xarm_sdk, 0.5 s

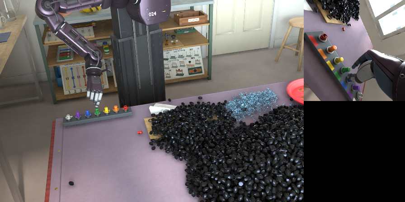R 250 -409 71, -1 -30 -95, 99 -16 4, 9, tips 13 24 105, 13 55 106, 5 37 63, -8 34 55, -17 33 50. Base. Camera 1402 -781 733, -76 42 -49, 52 85 -7
arm.set_servo_cartesian([250.0, -408.7, 71.0, 177.8, 17.2, 79.9])
arm.set_gripper_position(96)
arm.move_thumb(12.7, 24.0, 104.9)
arm.move_index(12.9, 54.6, 105.7)
arm.move_middle(5.3, 36.9, 62.5)
arm.move_ring(-7.9, 33.7, 55.3)
arm.move_little(-17.4, 32.7, 50.2)
base.move(0.0, 0.0, 0.0)

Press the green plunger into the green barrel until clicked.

arm.set_servo_cartesian([241.2, -410.5, 74.3, 180.1, 0.4, 80.6])
arm.set_gripper_position(95)
arm.move_thumb(12.8, 24.2, 104.9)
arm.move_index(12.8, 54.4, 105.7)
arm.move_middle(5.2, 37.0, 61.9)
arm.move_little(-17.2, 32.7, 50.4)
base.move(0.2, 0.0, 0.0)
